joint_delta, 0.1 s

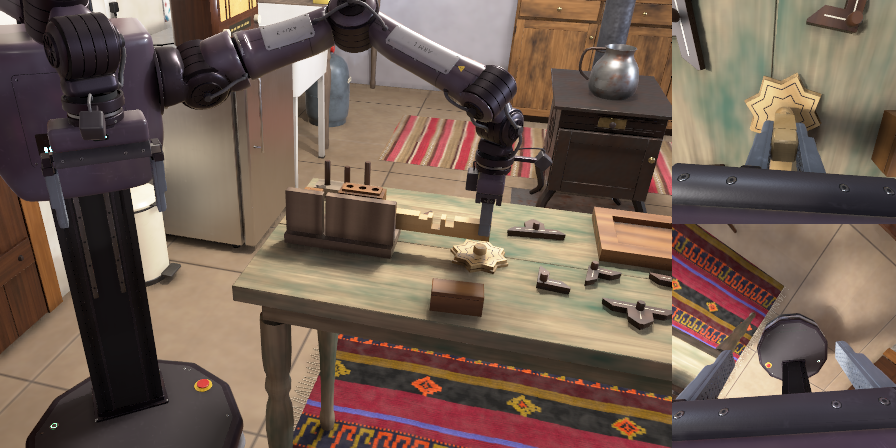R joints 159 -4 -136 96 -28 64 -163, 443 28 284, 0 0 -100, 0 -100 0, 110. L joints -26 113 -8 63 -65 34 127, 361 695 75, 0 0 -100, 78 -63 0, 22. Torso joints 643. Base. Camera 1211 7 660, -80 35 -49, 40 92 1

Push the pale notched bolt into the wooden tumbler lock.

R501501501502500499500500 L552496462532497487508478 B500500500
